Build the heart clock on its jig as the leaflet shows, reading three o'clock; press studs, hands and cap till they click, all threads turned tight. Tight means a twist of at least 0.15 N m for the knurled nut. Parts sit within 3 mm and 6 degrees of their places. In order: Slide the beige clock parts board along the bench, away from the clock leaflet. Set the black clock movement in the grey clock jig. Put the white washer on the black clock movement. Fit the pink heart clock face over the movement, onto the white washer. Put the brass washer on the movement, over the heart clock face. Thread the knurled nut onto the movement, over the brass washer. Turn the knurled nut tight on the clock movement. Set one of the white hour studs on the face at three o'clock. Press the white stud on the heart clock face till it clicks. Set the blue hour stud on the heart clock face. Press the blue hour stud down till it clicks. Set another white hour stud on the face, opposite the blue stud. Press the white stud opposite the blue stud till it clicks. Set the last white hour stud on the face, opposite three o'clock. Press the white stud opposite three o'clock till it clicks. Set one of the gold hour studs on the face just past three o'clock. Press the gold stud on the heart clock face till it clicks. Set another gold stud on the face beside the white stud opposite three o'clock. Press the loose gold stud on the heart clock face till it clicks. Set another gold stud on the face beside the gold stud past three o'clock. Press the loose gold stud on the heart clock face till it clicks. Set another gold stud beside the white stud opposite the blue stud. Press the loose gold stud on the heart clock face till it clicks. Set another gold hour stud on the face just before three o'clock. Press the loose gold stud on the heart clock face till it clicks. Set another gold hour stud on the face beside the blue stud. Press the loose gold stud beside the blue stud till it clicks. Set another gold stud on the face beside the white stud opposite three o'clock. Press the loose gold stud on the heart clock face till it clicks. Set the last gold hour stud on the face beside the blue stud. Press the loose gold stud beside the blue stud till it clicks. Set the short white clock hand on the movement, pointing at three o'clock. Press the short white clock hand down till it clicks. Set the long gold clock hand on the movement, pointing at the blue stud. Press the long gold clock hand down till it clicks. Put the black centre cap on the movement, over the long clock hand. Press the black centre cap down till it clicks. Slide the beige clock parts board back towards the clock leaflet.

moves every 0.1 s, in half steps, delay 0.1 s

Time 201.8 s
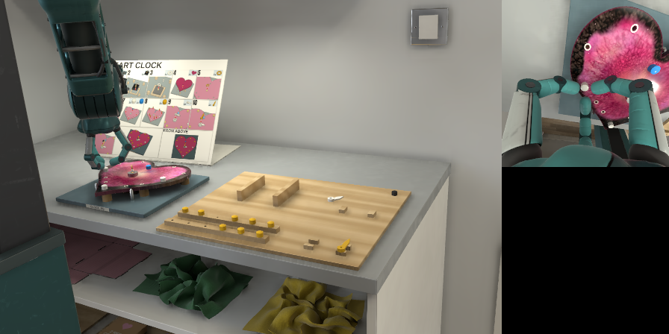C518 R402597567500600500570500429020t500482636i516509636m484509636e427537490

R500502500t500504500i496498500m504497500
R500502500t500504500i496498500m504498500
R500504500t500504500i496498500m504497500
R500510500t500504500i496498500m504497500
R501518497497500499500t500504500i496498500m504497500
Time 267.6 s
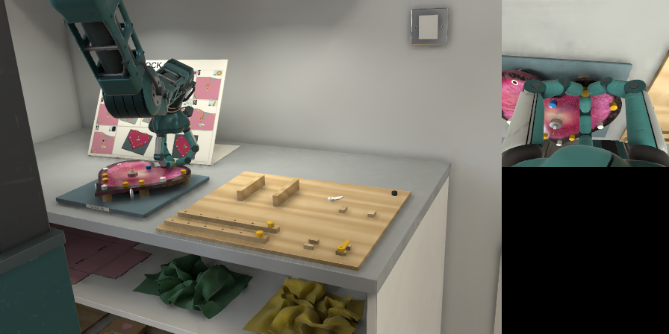C518 R444600568500600500556500417010t500487636i511507636m489507636e444538489

R500498500t500498500i502501500m499501500
Rt500498500i502501500m498501500
R500496500t500497500i503502500m497502500
R500488500t500496500i504502500m496502500
R500480500
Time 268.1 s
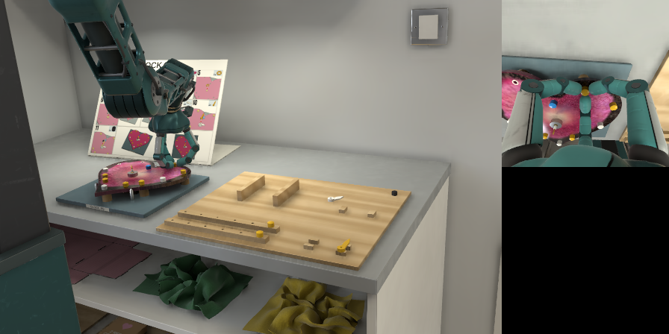C518 R444600568500600500556500417015t500484636i514508636m486508637e444538489

R500486500
hold
hold
Rt500503500i498499500m503499500
R499502498t500505500i496498500m504497500
Rt500505500i496498500
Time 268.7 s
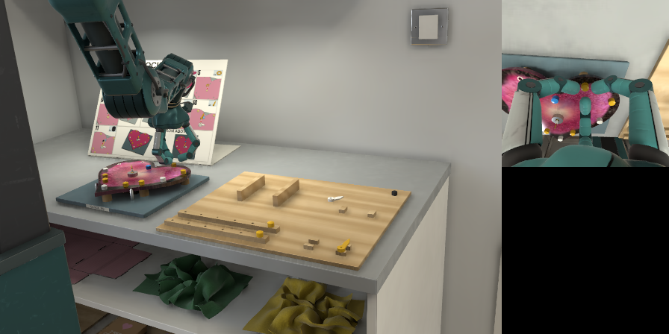C518 R444597568500600500556500417019t500483636i516509636m484509637e444538489

R499502498t500504500i496497500m504497500
R500502500t500504500i496497500m504497500
R502506499t500504500i496497500m504497500
R502510499t500504500i496497500m505497500
R501518497498500501500t500504501i495497500m505497500
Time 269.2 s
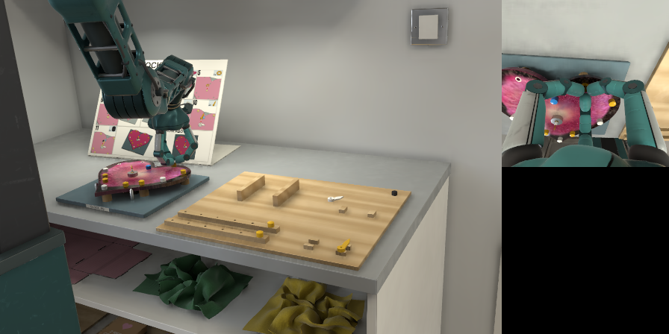C518 R444598568500600500556500417006t500489636i510506637m490506637e444538488

R500526496496500500500t500504501i499500500m501500500
R499536494t500504501
R497538492t500502498i495497496m505497496
Rt500501499
R500522496
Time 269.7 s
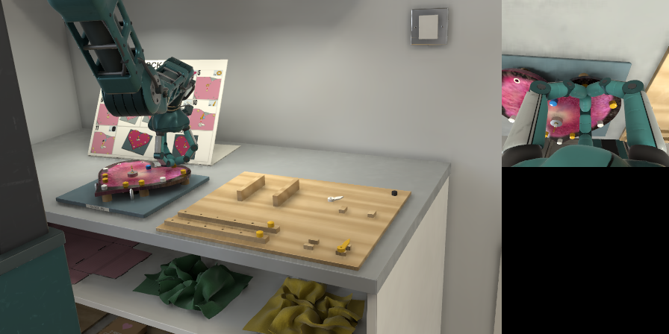C518 R444599568500600500556500417002t500494634i510506635m491505635e444538489

R501508497497498499500
R499504498
R499506498500500500500
hold
hold
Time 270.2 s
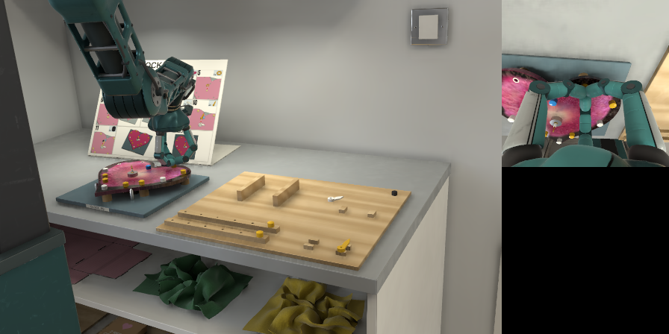C518 R444599568500600500557500418000t500493634i508504635m492505635e444538489

R500492500t500500501i497499499m503498499
R503480493t500495501i502501500m498501500
R521472470500502500500t500490502i507504501m493504501
R542472439500506500500t500489502i508505501m492505501
R560476415500508500500m493504501
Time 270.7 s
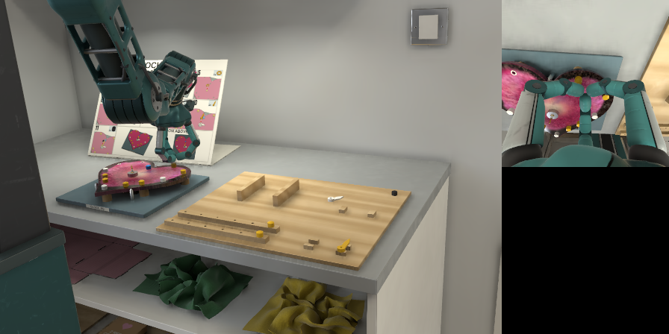C518 R447595563500600500556500417010t500486636i511506636m489506636e444540486

R567482404498510501500
R570486400498512501500
R570490400499512498500
R570496400499514498500
R570498400498514501500
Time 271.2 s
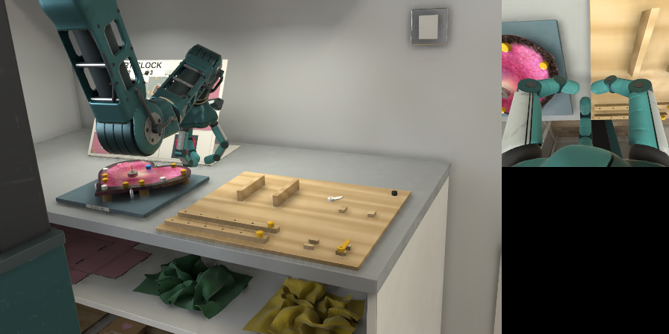C518 R466590537500600500546500411021t500481637i516509637m484509636e447549465

R571498399497516499500
R571502399499516498500
R571506402499518498500
R570510400497520499500
R571518402497520499500
